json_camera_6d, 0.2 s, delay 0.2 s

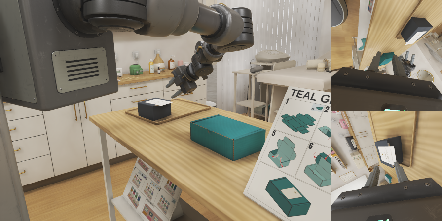R 25 -86 1156, -55 43 72, 46 87 -18, 42. L -281 -93 1085, 74 66 12, 53 -68 51, 33. Base. Camera 1271, -5 -96 -28
{"right": {"position": [0.025, -0.086, 1.156], "rotation": [0.703, -0.229, 0.673, 0.455, 0.872, -0.179], "gripper": 0.042}, "left": {"position": [-0.281, -0.093, 1.085], "rotation": [-0.420, 0.317, 0.850, 0.528, -0.677, 0.513], "gripper": 0.033}, "base": [0.000, 0.000, 0.000]}

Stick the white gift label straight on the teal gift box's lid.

{"right": {"position": [0.000, -0.048, 1.198], "rotation": [0.703, -0.227, 0.674, 0.455, 0.872, -0.180], "gripper": 0.042}, "left": {"position": [-0.282, -0.093, 1.086], "rotation": [-0.420, 0.318, 0.850, 0.527, -0.677, 0.513], "gripper": 0.033}, "base": [0.000, 0.000, 0.000]}
